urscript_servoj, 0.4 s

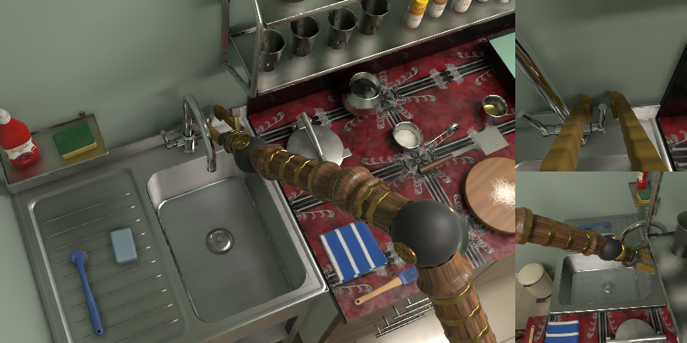R joints -20 39 92 -100 13 -69, 1138 338 933, 79 5 -61, 6 -100 0, 34. Camera 211 693 2584, 39 -22 -90, -39 -92 6
servoj([-0.3564, 0.6771, 1.6089, -1.7419, 0.2355, -1.2070])
rq_move(194)

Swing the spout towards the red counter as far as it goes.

servoj([-0.3887, 0.5682, 1.7691, -1.8861, 0.2743, -1.0419])
rq_move(154)
